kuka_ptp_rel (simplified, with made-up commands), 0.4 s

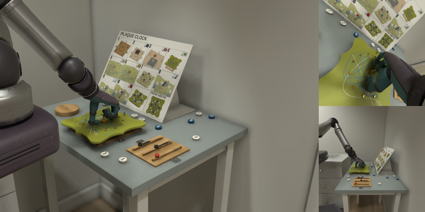R joints -64 59 -47 124 -29 -20 84, 467 110 31, 0 0 -100, 98 -19 0, 25, tips 16 19 106, 16 75 107, 7 44 71, -10 40 64, -21 40 57. Torso joints 713. Base. Camera -263 -646 507, 75 55 -37, 59 -81 2

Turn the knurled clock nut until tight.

PTP_REL {A1 11.89, A2 5.59, A3 -5.51, A4 -4.56, A5 -22.56, A6 -35.36, A7 -25.41}
GRIP(25.2)
SET_middle({middle_x -0.4, middle_y -0.3, middle_z 1.1})
SET_ring({ring_x 0.1, ring_y 0.0, ring_z 1.4})
SET_little({little_x -0.2, little_y -0.1, little_z 2.3})
